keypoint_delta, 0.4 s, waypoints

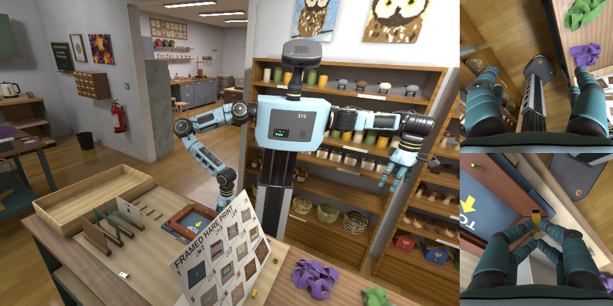R 10 709 798, 3 100 -1, 97 -2 22, 1, tips 18 -8 130, 19 9 131, -19 6 130, -19 -4 130. L 629 413 681, 0 100 0, -82 0 -58, 112, tips 19 66 131, 19 -66 131, -19 -66 131, -19 66 131. Base. Camera 787, 2 42 91, 100 -4 0

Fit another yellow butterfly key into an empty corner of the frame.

R496510501513499500504498498t500524486i501462472m500467475r500533474 L500500500500500500500500500 B500500500
